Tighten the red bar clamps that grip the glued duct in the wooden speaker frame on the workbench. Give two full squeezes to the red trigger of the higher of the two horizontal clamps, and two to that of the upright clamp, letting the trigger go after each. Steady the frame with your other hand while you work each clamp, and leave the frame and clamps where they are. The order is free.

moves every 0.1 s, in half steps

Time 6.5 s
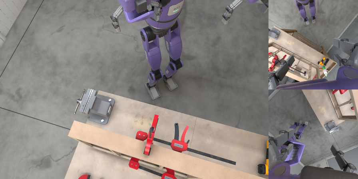C568 R489665382500600500412500453128e553638425 L582665385500600500589500546128e617629457

R500500500500500500460 L500500500500500500460
R494504498500500500460 L495506496499500502460
R490512494498502499460 L491514490496500505460
R480524485494504500500 L483526478494500509500
R472534478491506501500 L476538469491500512500
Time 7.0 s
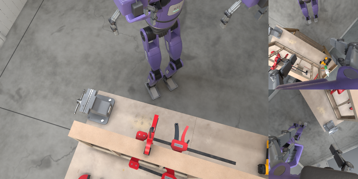C568 R486669380500600497411499455115e552638423 L579669382495600497588506546108e618631457

R464546472489508500460e493502480 L468550461487500516460
R453554466487508499460e486498475 L461560452485500522477e523518492
R446562463484510498472e481498467 L454568447483498526500
R443568460481512499500e480500464 L450570443481498527500
R441570459481512499500e478502459 L450572441478500528500
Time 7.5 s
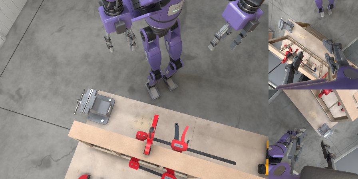C568 R472686370501598482407495465060e548638415 L567687368475595482584531544076e624636453

R442570457481512499500e473500459 L451574439478500528500
R444568456480514501500 L451568439477498530500
R442568455478514500500 L450564443477498532500
R442570457479514498500 L453562446477500532500
R442570457477514499500e455496461 L454560447477500532500
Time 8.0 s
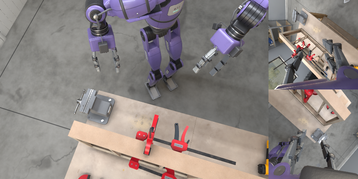C568 R456705358499593464403491478060e539639402 L554706352450578463571562535076e632648444

R445570454477516499500e452496464 L456556448477498532500
R446570452475516498500 L457552452477498530500
R446572452472516500500 L460552456477498530500
R446570452472518500500 L461544456475498531500
R450566454473520498500 L463542459477500532500
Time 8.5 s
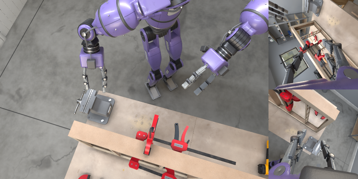C568 R441725345493582443401490497060e523639390 L542720339432552448549585520076e638665434

R452564453471520497500 L464538460477500530500
R458560453468518498500 L467534463477500530500
R461554456470520499500 L467530465477500530500
R470546462472518500500 L470528468477498530500
R477540465473516498500 L471522471477498532500
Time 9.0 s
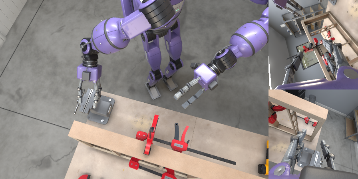C568 R431739334484566427401493515060e508647377 L533728331422523441526596503076e642696423

R481532471475516498500 L474518474477500530500
R486526475477514497500 L477514478480500529500
R489520478481512499500 L481508482481498525500
R491516484485510500500 L484508485482498523500
R494512487490506498500 L486504488485498520500
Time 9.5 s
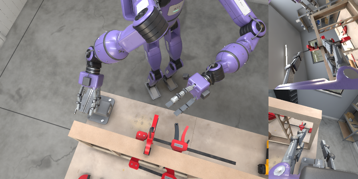C568 R427746328474551418404499529060e502655370 L526731325421490439500599484076e632746424

R496510488 L491506490489498517500
R497506490 L492500493491498512500
L490504492
L490496494
hold
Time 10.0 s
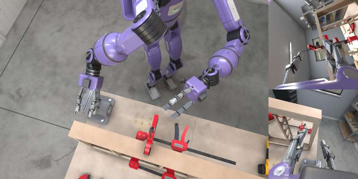C568 R426747326475550417404500530060e501657369 L524731322423482439494598479076e621762426

hold
hold
R501500498
R497504490 L494498493
R495510481 L484496487
R489520468 L472494478
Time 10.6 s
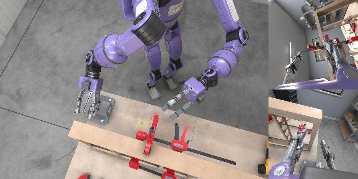C568 R425749323475550417404500529060e501658368 L522730321423482439493598479076e619761424

R485526457e486522486 L466492471
R485530451e484524485 L463490470
R485530451e485528483 L463490470498500499500
R486528455500502500500e487530484 L464492471e447504477
R488524461500502500460e490524487 L464490471500500500500e451498478
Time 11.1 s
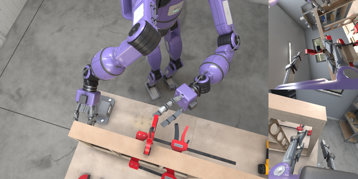C568 R421757310474550418405500530060e497665364 L511728312422481440494597478076e607761418

R489518468499500502460 L467490474e459490479
R493514475500500500460 L472494478e465490484
R496508488500500500500 L479494483e475492488
L485496490e482492491
R502500501500500500463 L491500494e491496496
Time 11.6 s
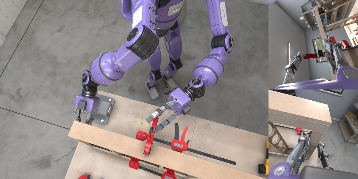C568 R420760305474550417405500530024e495669362 L505726307422482440494597479076e597758414

Le498498499
hold
hold
hold
hold
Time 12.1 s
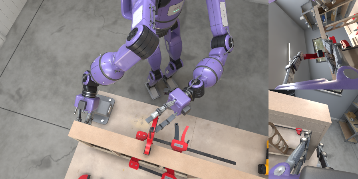C568 R420760305474550418405501531023e495669362 L505726307422482440494597479076e597758413

hold
L500508500500500500460
L501516498500500500460
L503522499500500500460
L502520501
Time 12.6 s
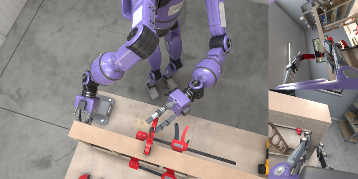C568 R420760305474550418405501531023e495669362 L505728307422481440493597478069e595760414

L502520501500500500460
L501526496503500499460
L499524493503500499467
hold
hold
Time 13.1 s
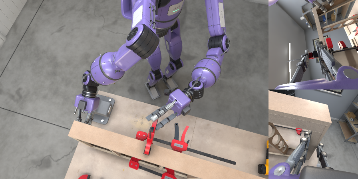C568 R420760305474550418405501531023e495669362 L506730308422480440492597478026e594763416

L500512496
hold
hold
hold
L500504496499500497540
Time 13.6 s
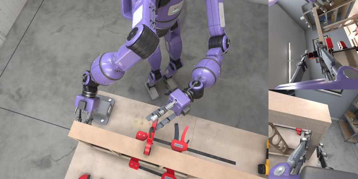C568 R420760305474550418405501531023e495669362 L506730308422480440492597478026e594763416

L501496498499500497540
L499490497499500497540
L500482496499498497540
L498476495498498499540
L496482494498500499537
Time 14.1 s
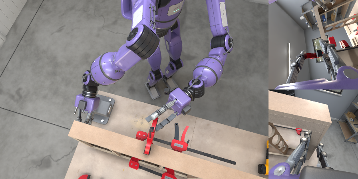C568 R420760305473550418405501531023e495669362 L505727308423481440493597479055e597759414

hold
hold
hold
hold
hold
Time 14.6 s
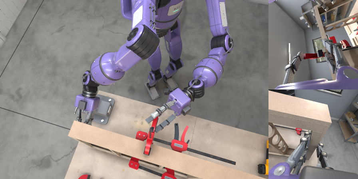C568 R420760305473550418405501531023e495669362 L505726307422481440493597478076e597759413

hold
L500510500500500500460
L501522498500500500460
L501528498500500500460
L501526498
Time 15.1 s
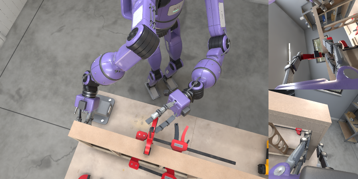C568 R420760305473550418405501531023e495669362 L505729307422481440493597478077e594761415

L503528499500500500460
L501532498503500499460
L500534494503500497460
L497530490503498497467
L497530490
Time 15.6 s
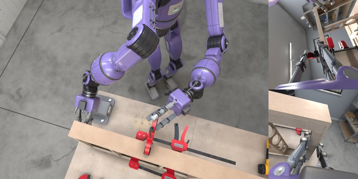C568 R420760305473550418405501531023e495669362 L506730308423479440491597477028e593764416

L497528490504500495500
hold
hold
hold
L500512494
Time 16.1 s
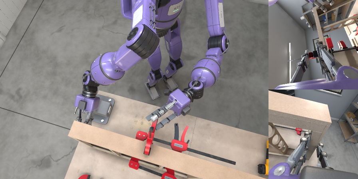C568 R420760305473550418405501531023e495669362 L506730308423480440492597478026e593763416

L500502496501500496540
L501498498500500496540
L501496498499500497540
L500490496498500499540
L500484496496498499540
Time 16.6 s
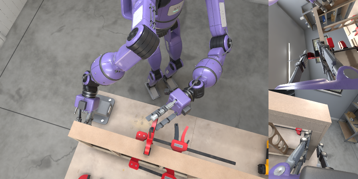C568 R420760305473550418405501531023e495669362 L506728308422481440493597479042e596761415

L498484495498498499540
L496488494501500498526
L499492497
hold
hold
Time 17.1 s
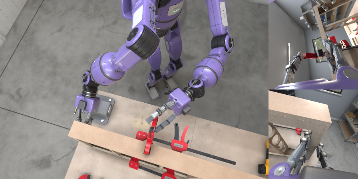C568 R420760305473550418405501531023e495669362 L505726307422482440494598479076e597758413

hold
L510500508
L519500516499500502500e529502509
L530504521504496506500e547498512
L534504522510494508500
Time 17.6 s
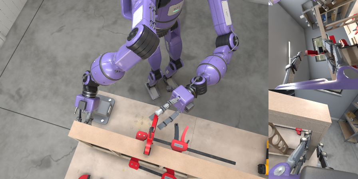C568 R420760305473550418405501531023e495669362 L510726311424481438491598481076e603758415

L530502523514492512500
L522500520519488518500
L524502516522486522500
L528504511522486522500
L526506510524484520500
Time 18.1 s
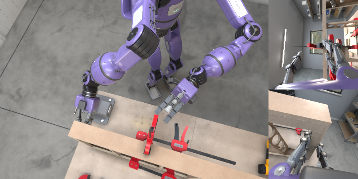C568 R420760305473550418405501531023e495669362 L517727315436481425474597497076e622738414

L523504512524484520500
L520504510522484522500
L520506508522484522500
L520504508524486520500
L519506507524486520500
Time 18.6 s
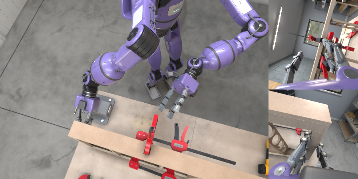C568 R420760305473550418405501531023e495669362 L523728318452488413455588513076e626730413

L519506507523484522500
L517504507522484522500
L517506507522484522500
L516506504523484522500
L516506504523484522500
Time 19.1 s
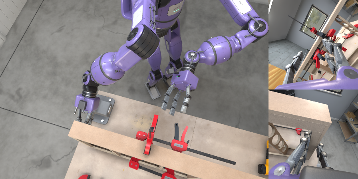C568 R420760305473550418405501531023e495669362 L528730319467500406434572523076e625729413

L516506502522484522500
L514508503522484520500
L513506501524484520500
L511506500523484522500
L511506500522484522500
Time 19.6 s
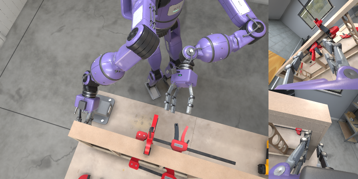C568 R420760305473550418405501531023e495669362 L532732320480516403418551525076e622730411

L511508500522484522500
L509508499523484522500
L510508497523484522500
L508508497522484520500
L505508498522486520500
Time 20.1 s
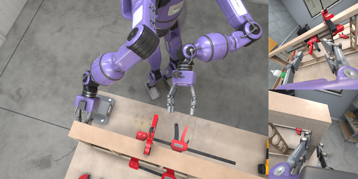C568 R420760305473550418405501531023e495669362 L534734319489533406407530521076e618730409

L506506496522486522500
L504506495522486522500
L504508495520486519500
L502506494517488516500
L500506494514488514500e479506494
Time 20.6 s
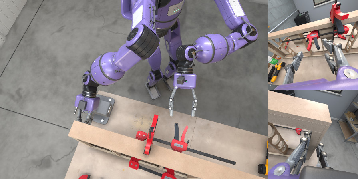C568 R420760305473550418405501531023e495669362 L535736318493550414401507512076e612730407

L502506494513490512500
L500506494512492509500
L501504492506496507500
L499506491501500503500
hold
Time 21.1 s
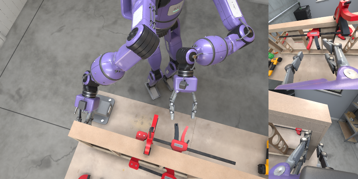C568 R420760305473550418405501531023e495669362 L535738315494555417400500507076e609731406

hold
hold
L500500500
L499502497
L499508491
